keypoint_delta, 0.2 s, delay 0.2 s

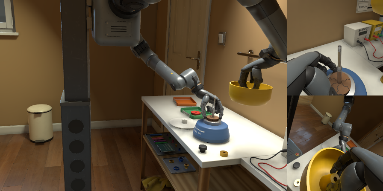R 402 218 944, 0 100 0, -42 0 91, 21, tips 18 27 124, 25 64 125, 6 65 125, -14 42 56. L 331 389 1142, -2 84 -54, -100 -6 -6, 34, tips 17 -12 124, 27 -82 125, 6 -44 75, -13 -41 66. Base. Camera 1248, 1 25 97, 100 -3 0

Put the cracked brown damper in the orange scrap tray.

R500499500494501513506501487t502524492i499487496m500487495r500500501 L500457500517501502481499499t501484498i499520497m500500495r500500496 B500500500
